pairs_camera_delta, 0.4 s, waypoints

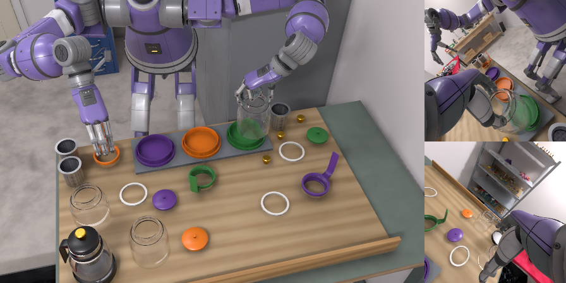R -281 -20 1165, 0 68 74, 39 68 -62, 96, tips 15 -12 123, 21 106 124, 4 106 125, -13 107 122. L 130 -125 1351, 1 67 74, 100 -3 1, 60, tips 15 -10 124, 24 -85 125, 6 -85 125, -10 -42 56. Base. Camera 1125, 0 -67 -74

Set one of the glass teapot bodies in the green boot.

R: position x=+0 y=+0 z=+0 thumb thumb_x=+0 thumb_y=+0 thumb_z=+0 index index_x=+0 index_y=+0 index_z=+0 middle middle_x=+0 middle_y=+0 middle_z=+0 ring ring_x=+0 ring_y=+0 ring_z=+0 | L: position x=-20 y=-4 z=+29 rotation rx=+0.3 ry=+5.4 rz=+6.3 grip=-15 thumb thumb_x=+2 thumb_y=-23 thumb_z=-3 index index_x=-1 index_y=+13 index_z=-1 middle middle_x=+0 middle_y=+12 middle_z=-2 ring ring_x=+0 ring_y=+0 ring_z=+0 | base forward=+0 left=+0 turn_left=+0.0
